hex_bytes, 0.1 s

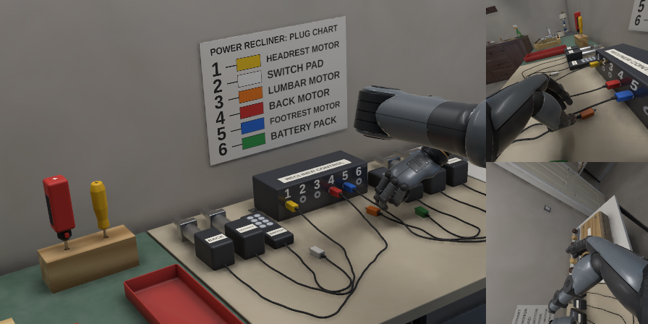R 733 371 1389, -68 -7 73, 66 37 65, 96, tips 17 -13 122, 29 106 123, 6 107 125, -18 107 121. L 282 704 1516, -34 90 28, 76 8 65, 19, tips 17 -29 124, 25 -65 125, 6 -64 125, -13 -40 66. Camera 754, -2 36 93, 100 7 0

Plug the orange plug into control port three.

8008008008008008000008008008008008008008008008008008008008228218078027E5802CC180180D8008008008008007F3800800800800
